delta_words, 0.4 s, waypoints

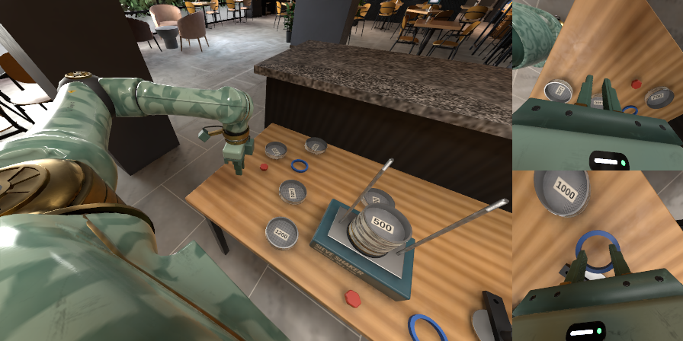R 700 494 -26, 24 97 10, 40 -1 -92, 41. L -52 401 370, 0 100 0, 18 0 98, 18. Base. Camera 576, 0 74 67, 100 0 0

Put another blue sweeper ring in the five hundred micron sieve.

R away 1 open 3 L away 1 B508516471
